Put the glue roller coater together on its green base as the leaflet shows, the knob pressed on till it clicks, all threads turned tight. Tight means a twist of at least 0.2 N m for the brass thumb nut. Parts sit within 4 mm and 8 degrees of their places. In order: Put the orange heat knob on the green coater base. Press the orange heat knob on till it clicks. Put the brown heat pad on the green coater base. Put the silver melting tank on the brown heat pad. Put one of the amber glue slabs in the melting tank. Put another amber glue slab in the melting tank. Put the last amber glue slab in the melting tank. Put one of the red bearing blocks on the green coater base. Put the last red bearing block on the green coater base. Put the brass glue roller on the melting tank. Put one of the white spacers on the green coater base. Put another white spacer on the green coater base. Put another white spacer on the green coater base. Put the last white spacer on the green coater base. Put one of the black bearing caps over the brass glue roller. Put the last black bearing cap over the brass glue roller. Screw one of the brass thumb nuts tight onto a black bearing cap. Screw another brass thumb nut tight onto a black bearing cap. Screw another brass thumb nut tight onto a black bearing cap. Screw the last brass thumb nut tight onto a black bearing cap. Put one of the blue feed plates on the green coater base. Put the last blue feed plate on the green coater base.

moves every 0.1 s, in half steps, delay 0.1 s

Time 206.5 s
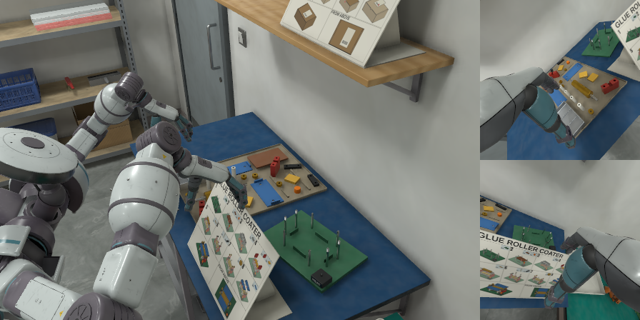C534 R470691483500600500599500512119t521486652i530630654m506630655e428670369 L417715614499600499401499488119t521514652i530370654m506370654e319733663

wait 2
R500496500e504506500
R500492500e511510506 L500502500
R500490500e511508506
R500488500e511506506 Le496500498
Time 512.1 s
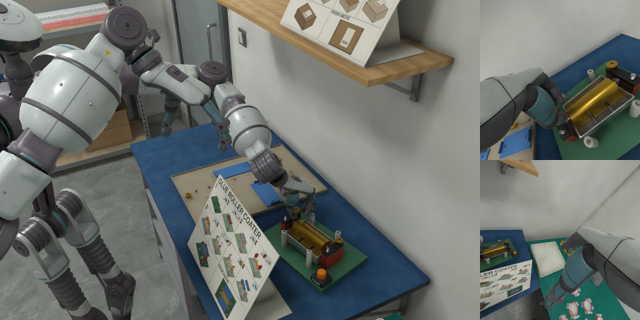C534 R468620455500600501593500464119t521486652i530630654m506630655e378622387 L536753542500600500412500453025t521465653i530419654m506420654e461663627

hold
L500500500
hold
hold
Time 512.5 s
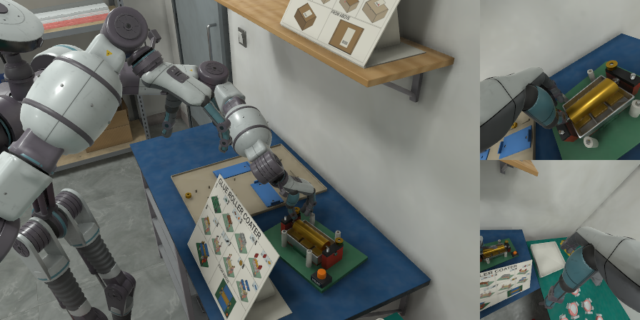C534 R468620455500600501593500464119t521486652i530630654m506630655e378622387 L536754542500600500412500453025t521465653i530419654m506419654e461663627

hold
L512502520
L518500542
L494500562
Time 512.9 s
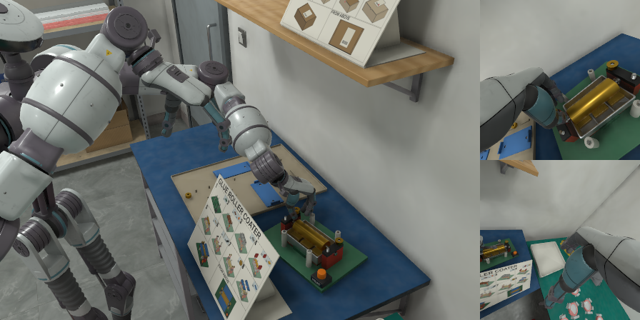C534 R468620455500600501593500464119t521486652i530630654m506630655e378622387 L537754543500600500412500453025t521465653i530419654m506419654e461663628

L460500566e474488566
L448502544t492495499e478490550
L456500502t493492498e492498514
L484500450500500500500t499498499e514506466
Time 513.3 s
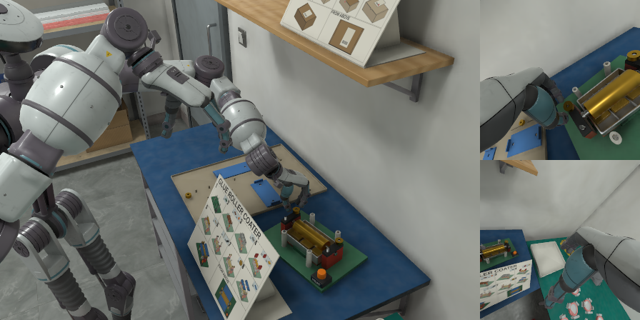C534 R468620455500600501593500464119t521486652i530630654m506630655e378622387 L531754554500600500412500452027t522466654i530419654m506419654e457662638

L515504422t501500500e529512434
L543502424e529510430
L554500448i501510498e520504444
L540498498m501506499e506498486
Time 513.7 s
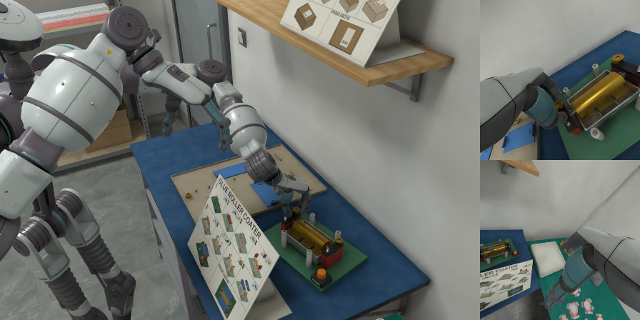C534 R468620456500600501593500464119t521486652i530630654m506630655e378622388 L533754544500600501413500452029t521464653i530417655m505414656e460664629

L516498550i500501500e488494534
L484500576i500499501e476492566
L458498572e469490574
L448502544e478494552
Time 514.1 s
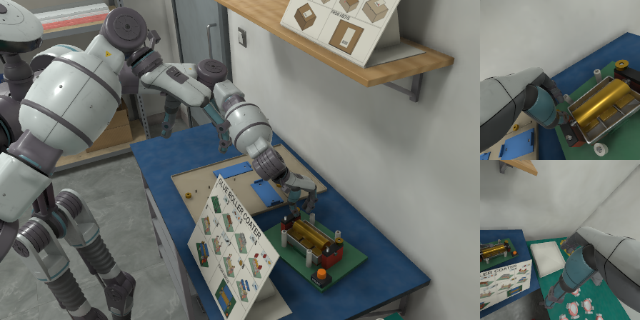C534 R468620455500600501593500464119t521486652i530630654m506630655e378622387 L537754548500600500412500453028t529468654i530420655m506419655e459663632

L456500498t494493499e492500516
L484500448t499498500e514506466
L517502422e529510434
L543500424t501501500e529510428
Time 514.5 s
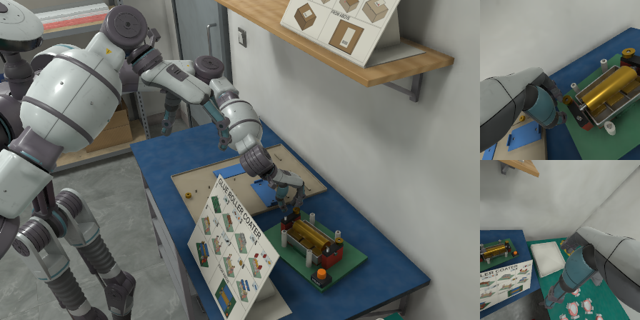C534 R468619456500600501593500464119t521486652i530630654m506630655e378622388 L529754551501600500412501452026t521464653i529415656m506419655e457662636

L552502450i500510498e520506444
L542500498e504498486
L518498550i500501500e488492534
L484498576t501498500i500499500e476490566
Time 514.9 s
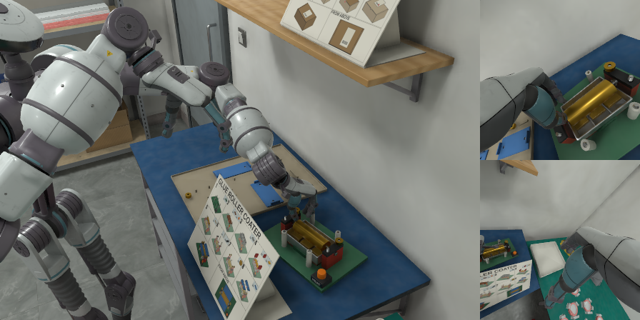C534 R468620454500600501593500463119t521486652i530630654m506630655e378622387 L538754541499600501412500452026t520466653i530420655m506419655e462663626

L456500572e470492574
L448504544e478496552
L458502498t494493498e494500516
L486500448t499498499e514506466
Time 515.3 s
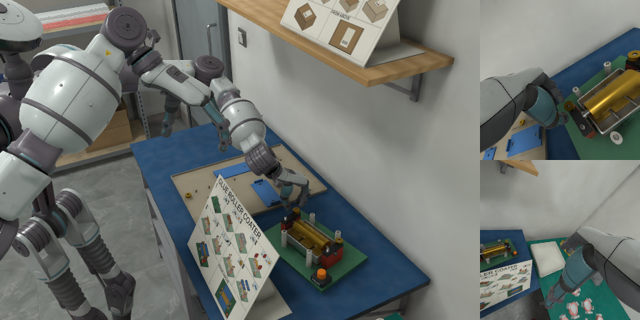C534 R468620455500600501593500464119t521486652i530630654m506630655e378622387 L531754554500600500412500452026t522466654i530419655m506419655e456662639

L519500422e527510434
L543498424t501501500e529508428
L550502452i501509498e520506444
L540502500m500507498e504500488
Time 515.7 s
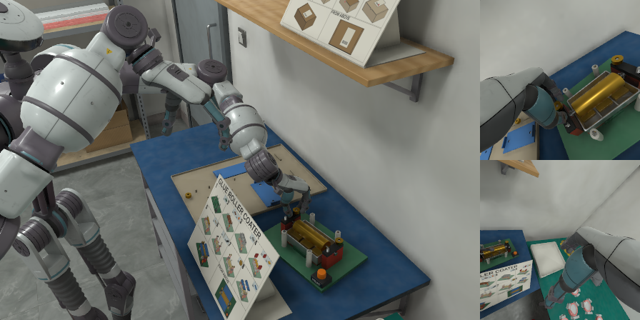C534 R468620456500600501593500464119t521486652i530630654m506630655e378622388 L534754543500600500412500452028t521464653i530417655m505413656e461663629

L520496548i500501500e490492534
L484498574i500499501m500501500e476490566
L456502572m500499500e470492574
L448500544t492497500e476494552
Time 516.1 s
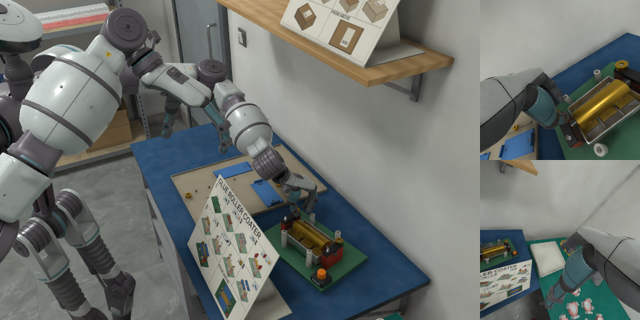C534 R468620454500600501593500463119t521486652i530630654m506630655e378623387 L537754548500600500412500453027t528468654i530420655m506420654e460663632

L456502500t494493499e492500516
L486500448t499498500e514506466
L517502424e526512436
L539500434i500504499e525508438
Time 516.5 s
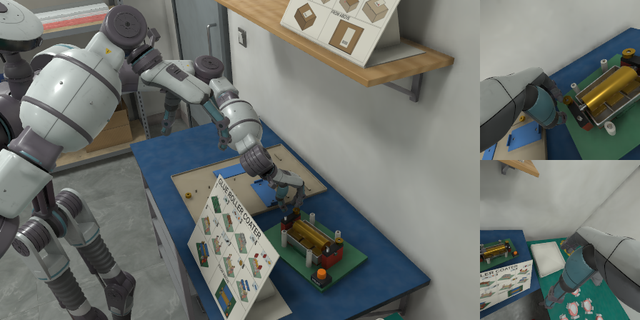C534 R468619456500600501593500464119t521486652i530630654m506630655e378622388 L529754551501600500412501452027t520464653i529416656m506419654e457663636

L540500464i501511498e516502462
L518498502i500504499m502505499
L490502536i500500499m501504499
L484498536i500499500
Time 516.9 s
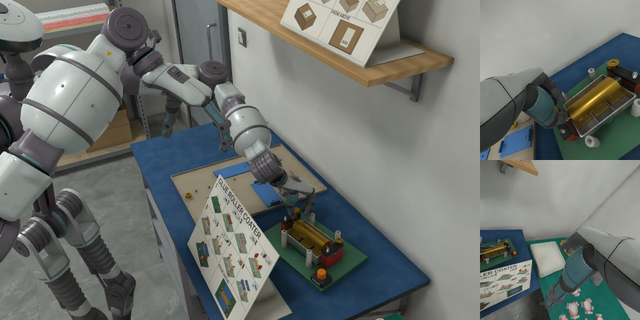C534 R469620454500600501593500463119t521486652i530630654m506630655e378622387 L535754543500600501412500452025t521464653i530421655m506418655e461663628

hold
Lm500500501
Lm500499500
hold
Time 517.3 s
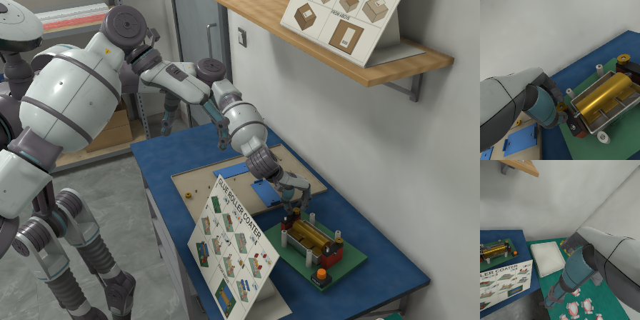C534 R468619456500600501593500464119t521486652i530630654m506630655e378622388 L533754548500600500412500452024t521464653i530419655m506420654e459663633

hold
hold
L500496502
hold
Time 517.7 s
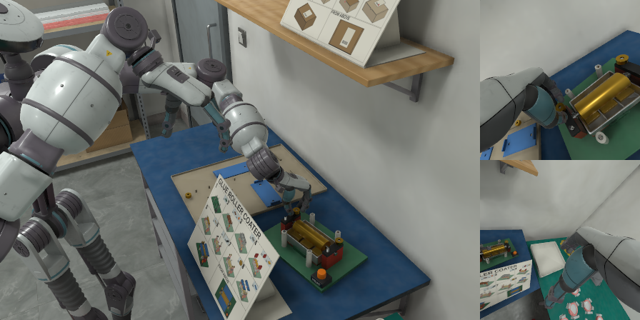C534 R468620455500600501593500464119t521486652i530630654m506630655e378622387 L533754548500600500412500452025t521464653i530419655m506419654e459663633

hold
hold
Lt500496500i500503500m500503500
L500500500t500494500i500505500m500504500
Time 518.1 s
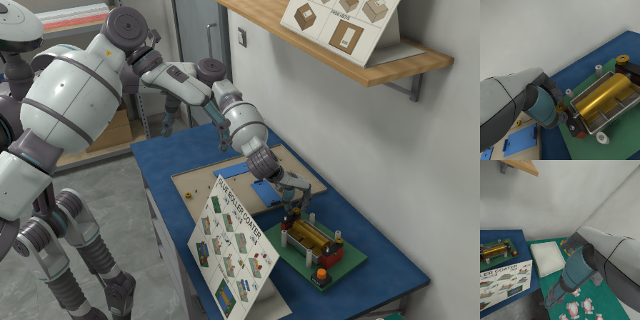C534 R468620455500600501593500464119t521486652i530630654m506630655e378622387 L534754548500600500412500452025t521464653i530419655m506419654e459663633

Li500505500m500504500
Lt500500499i499500500m500504501
Li500500499m500504500
Lm500505500
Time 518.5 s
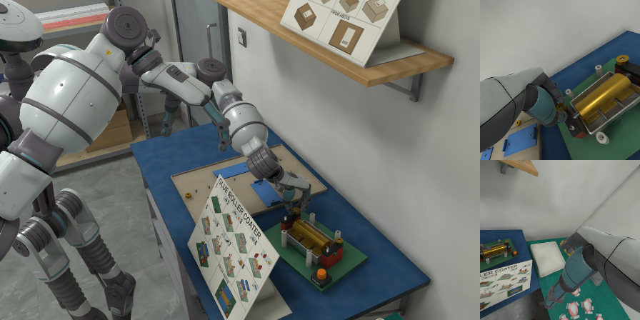C534 R468620455500600501593500464119t521486652i530630654m506630655e378622387 L533754548500600500412500452019t521462654i530422655m506424655e459663633

Lt501493499i500505499m500501499
Lt502483496i499511497m500503498
Lt503475492i499516495m500506497
Lt503475492i499517495m500507497
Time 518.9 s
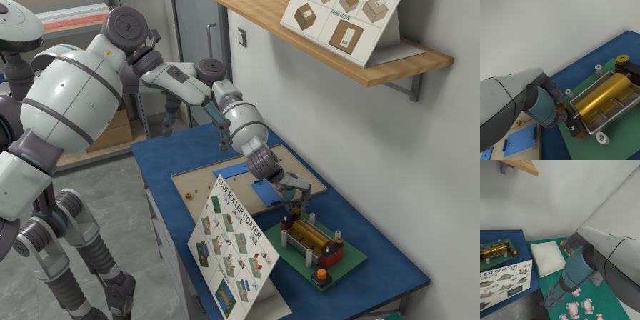C534 R468620455500600501593500464119t521486652i530630654m506630655e378622387 L534754548500600500412500452016t521461653i530423654m506426654e459663633

Lt503474491i500518494m500507497
Lt504471489i500520493m501508496
Lt504472489i499519493
Lt504471489
Lt504468487i498521492m500509496
L500500502500504500500t504466486i499522491
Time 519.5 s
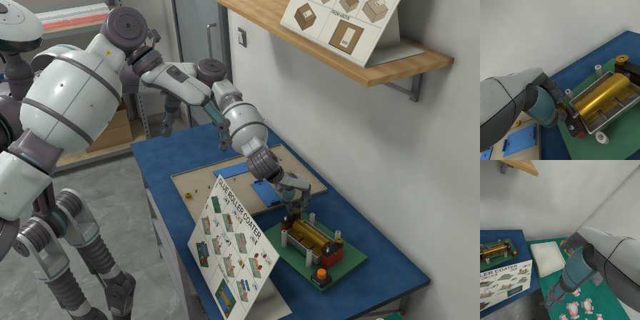C534 R468620455500600501593500464119t521486652i530630654m506630655e378622387 L533754548500600500412500453014t521460653i530424654m506427654e459663633

L500498502500514500500
L500498502500524500500
L500498502500534500500
L500498502500538500500e488484532
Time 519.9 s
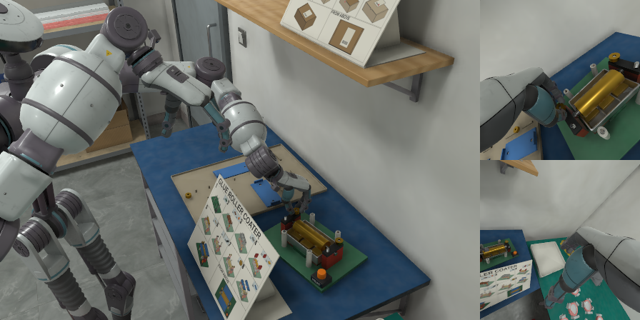C534 R468620455500600501593500464119t521486652i530630654m506630655e378622387 L533754548500600500407500464013t522459653i530424654m505428653e458663635

L502498502498540500500
L502498502498540500500
L500498500498540500500
L500498500500540500500t499467487e488484526
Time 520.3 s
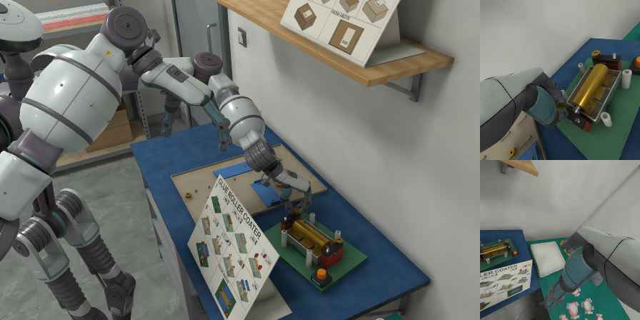C534 R468620455500600501593500464119t521486652i530630654m506630655e378622387 L533754548500600500400500492012t525459653i530424654m505429653e455660642

L500498500500540500500
L502498500498534500500t497468487i499524491
L502498498498524500500
L502498498498516498500
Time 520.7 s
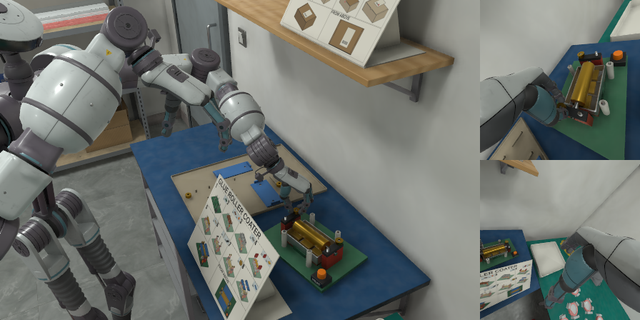C534 R468620455500600501593500464119t521486652i530630654m506630655e378622388 L533754548500600500402500517011t527458653i531423655m505430653e453658646

L502498498498514498500t495468486
L502498498500514500500
L502498498500514500500
L502498498500512500500
